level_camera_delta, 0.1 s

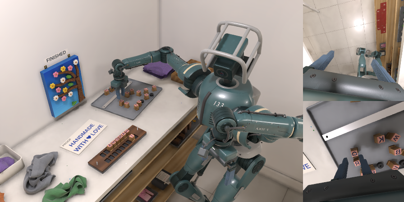R -204 1046 1502, 0 100 -1, 57 1 82, 33. L 202 762 664, 0 100 0, -48 0 88, 110. Base. Camera 1927, -1 59 81, 100 1 0

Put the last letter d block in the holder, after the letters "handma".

R500511504501500500500 L500501500 B500500500
